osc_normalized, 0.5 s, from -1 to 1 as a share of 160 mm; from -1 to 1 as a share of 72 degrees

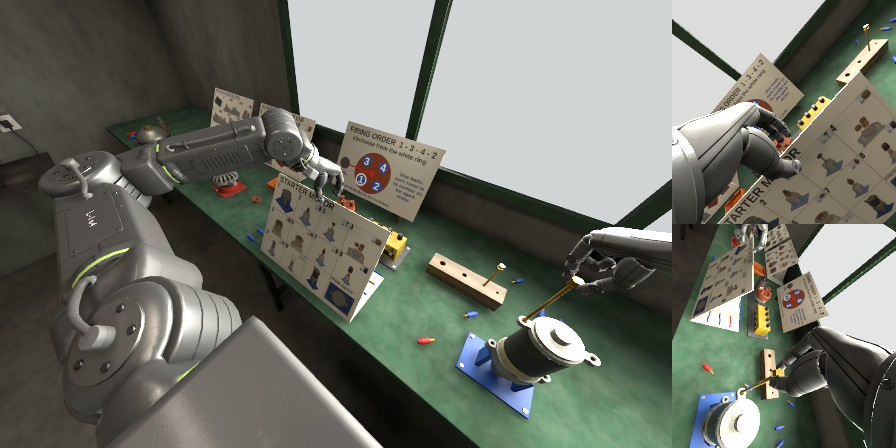R 477 -107 376, 0 0 -100, 56 83 0, 3, tips 13 27 105, 13 48 106, 5 36 57, -8 34 51, -18 33 46. L 454 357 317, 0 0 -100, -98 17 0, 33, tips 12 -16 105, 20 -62 105, 5 -63 106, -8 -34 55, -18 -33 50. Base. Camera 116 53 665, 55 45 -70, 64 -77 0

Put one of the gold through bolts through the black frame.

[0.004, -0.017, -0.199, 0.009, 0.000, 0.000, 1.00, 0.000, 0.000, 0.000, 0.000, 0.000, 0.000, 0.000, 0.000, 0.000, 0.000, 0.000, 0.000, 0.000, 0.000, 0.000, 0.000, 0.000, 0.000, 0.000, 0.000, 0.000, 0.16, 0.000, 0.000, 0.000, 0.000, 0.000, 0.000, 0.000, 0.000, 0.000, 0.000, 0.000, 0.000, 0.000, 0.000, 0.000, 0.000, 0.000, 0.000]
